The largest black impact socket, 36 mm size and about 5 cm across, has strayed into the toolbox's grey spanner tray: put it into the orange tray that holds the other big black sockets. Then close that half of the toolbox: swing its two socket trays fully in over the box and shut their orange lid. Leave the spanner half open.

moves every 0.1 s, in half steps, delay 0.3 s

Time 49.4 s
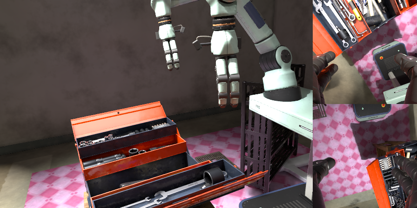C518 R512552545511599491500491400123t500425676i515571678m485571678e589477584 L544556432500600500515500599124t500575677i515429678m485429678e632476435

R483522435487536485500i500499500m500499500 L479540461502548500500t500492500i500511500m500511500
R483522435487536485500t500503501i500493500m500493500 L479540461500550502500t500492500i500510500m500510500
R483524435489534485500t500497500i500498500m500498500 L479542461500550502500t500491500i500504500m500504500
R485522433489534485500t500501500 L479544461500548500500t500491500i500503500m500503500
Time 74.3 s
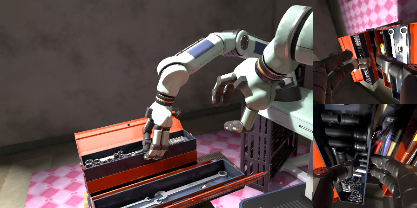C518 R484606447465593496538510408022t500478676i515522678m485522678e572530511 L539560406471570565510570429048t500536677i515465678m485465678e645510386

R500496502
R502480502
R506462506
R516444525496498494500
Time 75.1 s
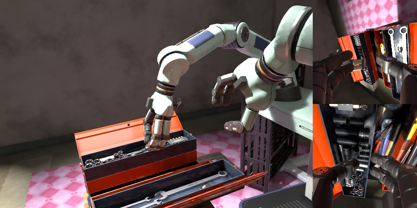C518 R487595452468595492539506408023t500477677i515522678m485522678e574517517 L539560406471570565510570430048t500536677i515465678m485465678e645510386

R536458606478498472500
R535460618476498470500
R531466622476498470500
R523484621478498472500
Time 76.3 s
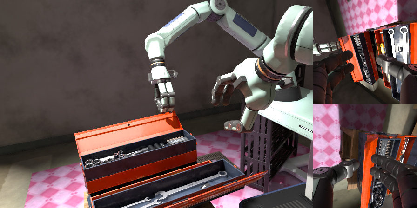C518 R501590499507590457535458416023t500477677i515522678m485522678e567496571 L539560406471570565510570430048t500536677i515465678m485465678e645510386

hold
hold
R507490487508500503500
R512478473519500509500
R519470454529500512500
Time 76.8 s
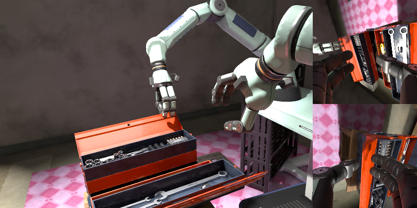C518 R501592498507590457535458416023t500477677i515522678m485522678e567496570 L539560406471570565510570429048t500536677i515465678m485465678e645510386

R522472446535500513500
R524478440537500515500e544484394
R526486440537500515500t500503499 L500502500
R526494440537500515500
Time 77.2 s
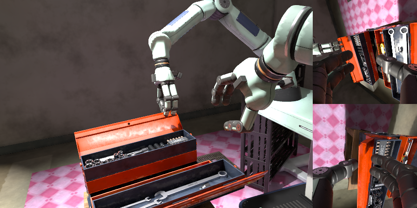C518 R504588492501596471537473411024t500475677i515522678m485522678e573491558 L539560406471570565510570429048t500536677i515465678m485465678e645510386

R524504442537500515500
R524512442537500515500t500502500
R524520444537500515500
R522528448537500515500
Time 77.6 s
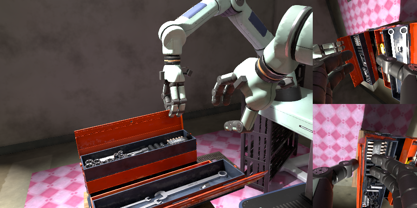C518 R508585482492599493539497408023t500476676i515522678m485522678e579491541 L539560406471570565510570429048t500536677i515465678m485465678e645510386

R518536452535500515500
R515540461529500514500
R512540471521500510500t500499500
R510534477515500507500
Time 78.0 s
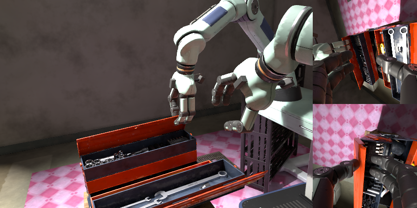C518 R513589470480595522537529412021t500478676i515522678m485522678e587503514 L539560406471570565510570429048t500536677i515465678m485465678e645510386

R510526479510500505500
R508518479t500499500
R507512481502500502500
R505508488
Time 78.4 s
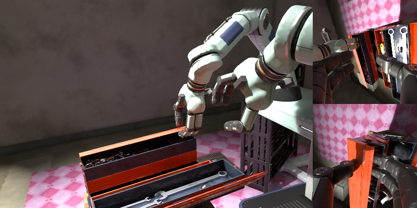C518 R515596464474590536535543417022t500478676i515522678m485522678e591514504 L539560406471570565510570429048t500536677i515465678m485465678e645510386

R505508490i500499500
R503506490
R503506490
hold
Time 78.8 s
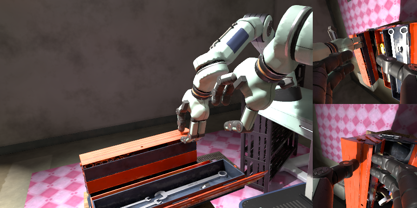C518 R517598461473589538534545418023t500477676i515523678m485522678e591517501 L539560406471570565510570429048t500536677i515465678m485465678e645510386

hold
hold
R504488496
R505470492
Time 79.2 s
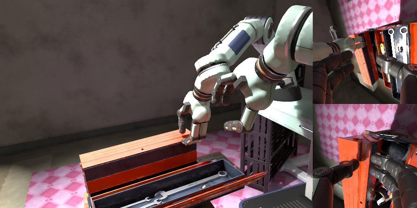C518 R517599459473589537534545418023t500477676i515522678m485522678e591518500 L539560406471570565510570429048t500536677i515465678m485465678e645510386

R512448493498500498500
R516434503494500496500
R524428522485500493500e529420536
R529434542479500492500e542398551
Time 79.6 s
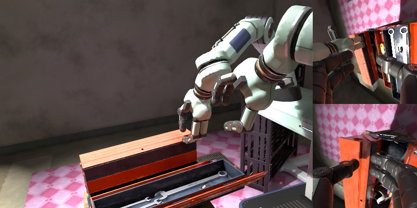C518 R518596458473589537534545418023t500477676i515522678m485522678e592518500 L539560406471570565510570429048t500536677i515465678m485465678e645510386

R532438552477500490500e539394569
R532444554477500490500
R525458544481500491500
R518472531487500493500
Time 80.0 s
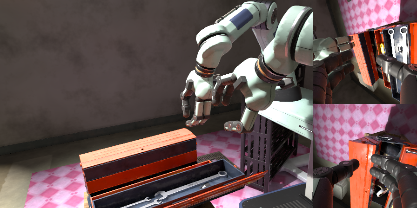C518 R523580463477594527537534413022t500477676i515522678m485522678e599497511 L539560406471570566510570430048t500536677i515465678m485465678e645510386

R509486515
hold
hold
R500502500500502500500
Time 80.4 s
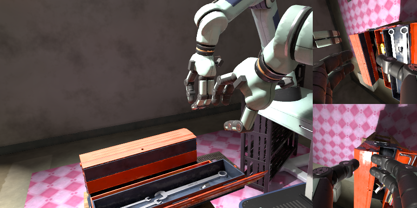C518 R528572471482597515538521410022t500477676i515522678m485522678e602485523 L539560406471570565510570430048t500536677i515465678m485465678e645510386

hold
hold
hold
hold
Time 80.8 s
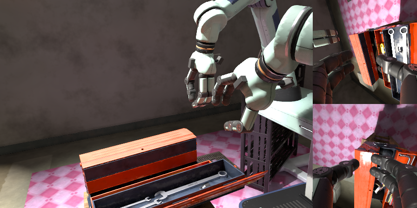C518 R528571472482597515538521410022t500477676i515522678m485522678e602486523 L539560406471570565510570429048t500536677i515465678m485465678e645510386

hold
hold
hold
hold
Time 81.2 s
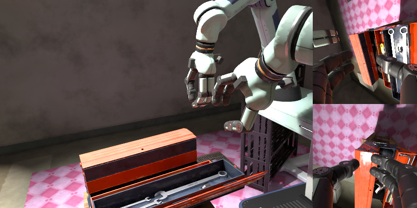C518 R529571472482597515538521410022t500477676i515522678m485522678e602486523 L539560406471570565510570429048t500536677i515465678m485465678e645510386

hold
hold
hold
hold
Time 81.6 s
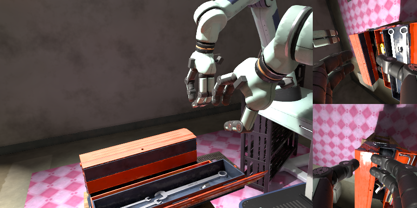C518 R528571472482597515538521410022t500477676i515522678m485522678e602486523 L539560406471570565510570429048t500536677i515465678m485465678e645510386

done
